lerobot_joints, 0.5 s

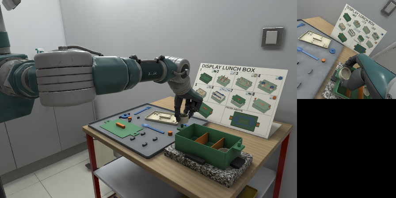R joints 56 106 -62 103 102 -47 7, 431 -496 142, 1 16 -99, 99 -12 0, 33, tips 15 23 124, 24 70 125, 6 71 125, -10 42 56, -22 41 52. Torso joints 666. Base. Camera -190 -855 434, 73 61 -30, 63 -78 -4
{"j1.pos": 56.4, "j2.pos": 105.6, "j3.pos": -61.5, "j4.pos": 102.6, "j5.pos": 102.3, "j6.pos": -46.7, "j7.pos": 6.7, "grip.pos": 34, "thumb_x.pos": 15.1, "thumb_y.pos": 22.6, "thumb_z.pos": 124.2, "index_x.pos": 24.3, "index_y.pos": 70.0, "index_z.pos": 125.3, "middle_x.pos": 6.1, "middle_y.pos": 71.0, "middle_z.pos": 125.2, "ring_x.pos": -10.4, "ring_y.pos": 42.2, "ring_z.pos": 56.5, "little_x.pos": -21.7, "little_y.pos": 41.4, "little_z.pos": 51.5, "t1.pos": 665.5, "forward.pos": 0.0, "left.pos": 0.0, "turn_left.pos": 0.0}

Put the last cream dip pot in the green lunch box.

{"j1.pos": 54.8, "j2.pos": 102.2, "j3.pos": -66.6, "j4.pos": 94.8, "j5.pos": 105.6, "j6.pos": -41.7, "j7.pos": -1.8, "grip.pos": 19, "thumb_x.pos": 16.2, "thumb_y.pos": 39.1, "thumb_z.pos": 120.2, "index_x.pos": 22.9, "index_y.pos": 60.4, "index_z.pos": 123.5, "middle_x.pos": 5.6, "middle_y.pos": 61.2, "middle_z.pos": 122.4, "ring_x.pos": -9.8, "ring_y.pos": 41.7, "ring_z.pos": 56.9, "little_x.pos": -21.2, "little_y.pos": 41.4, "little_z.pos": 51.3, "t1.pos": 665.6, "forward.pos": 0.0, "left.pos": 0.0, "turn_left.pos": 0.0}
